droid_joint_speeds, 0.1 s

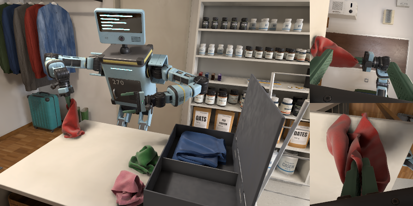R joints 125 55 -105 115 -80 73 128, 450 -223 978, 2 20 -98, -94 -33 -8, 4. L joints 85 75 -79 122 -3 17 -22, 470 174 1056, 42 -90 -10, -10 -15 98, 90. Torso joints 444. Base. Camera 1453 667 1467, -90 -28 -35, -31 95 4

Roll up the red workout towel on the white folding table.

[0.31, -0.31, -0.07, -0.08, 0.07, 0.08, -0.35, 0.99, -0.04, -0.01, 0.01, -0.01, 0.01, 0.01, -0.03, 0.18, 0.006, 0.000, 0.000, 0.00]
